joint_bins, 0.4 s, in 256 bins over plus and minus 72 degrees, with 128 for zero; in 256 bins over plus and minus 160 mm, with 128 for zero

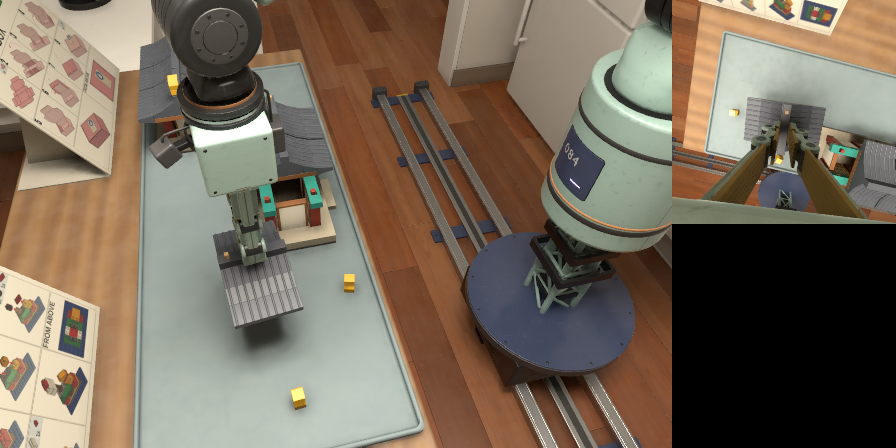R joints -13 41 94 1 44 7, 837 191 202, 1 1 -100, 9 -100 -1, 15. Torso joints 151. Camera 820 652 771, -15 -63 -76, -97 23 0

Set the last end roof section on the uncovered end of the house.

134 121 138 128 124 65 13 128
